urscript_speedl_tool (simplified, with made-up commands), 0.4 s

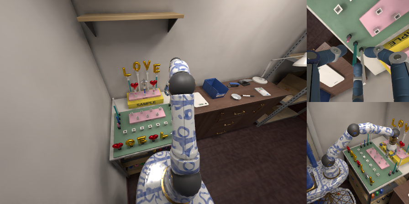R 138 534 619, -1 100 -1, -57 0 82, 33, tips 0 -30 145, 19 11 145, -19 11 145. Base. Head -14 45. Camera 814, 0 71 71, 100 0 0

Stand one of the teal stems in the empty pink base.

speedl(in_tool([-0.155, 0.056, 0.081, 0.01, -0.02, 0.62]), a=5)
rq_move(184)
set_thumb([0.000, -0.014, 0.010])
set_index([0.039, 0.023, 0.018])
set_middle([-0.039, 0.023, 0.018])
set_base([0.000, 0.000, 0.000])
set_head([0.00, 0.00])
